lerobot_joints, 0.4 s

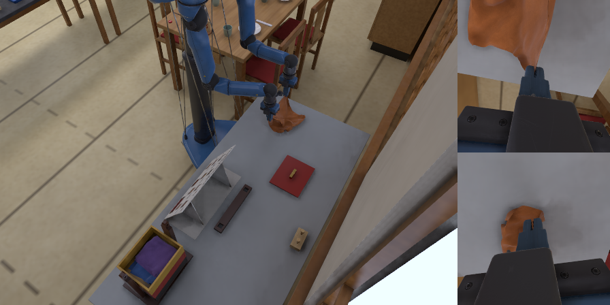R joints -18 3 97 4 -95 108, 451 -80 119, 6 9 -99, -100 0 -6, 2. L joints -10 -1 103 4 -98 -78, 438 133 127, 6 -9 -99, -100 -2 -6, 2. Torso joints 818. Base. Camera 957 -1233 1531, -33 48 -82, 83 56 0
{"right_j1.pos": -18.1, "right_j2.pos": 3.1, "right_j3.pos": 97.0, "right_j4.pos": 3.5, "right_j5.pos": -95.1, "right_j6.pos": 108.3, "right_grip.pos": 2, "left_j1.pos": -10.3, "left_j2.pos": -1.0, "left_j3.pos": 103.3, "left_j4.pos": 4.5, "left_j5.pos": -97.7, "left_j6.pos": -78.1, "left_grip.pos": 2, "t1.pos": 817.5, "forward.pos": 0.0, "left.pos": 0.0, "turn_left.pos": 0.0}

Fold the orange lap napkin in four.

{"right_j1.pos": -18.7, "right_j2.pos": -0.2, "right_j3.pos": 98.2, "right_j4.pos": 3.6, "right_j5.pos": -92.1, "right_j6.pos": 108.7, "right_grip.pos": 0, "left_j1.pos": -11.1, "left_j2.pos": -4.5, "left_j3.pos": 104.1, "left_j4.pos": 3.7, "left_j5.pos": -94.2, "left_j6.pos": -77.6, "left_grip.pos": 0, "t1.pos": 817.5, "forward.pos": 0.1, "left.pos": 0.0, "turn_left.pos": 0.0}
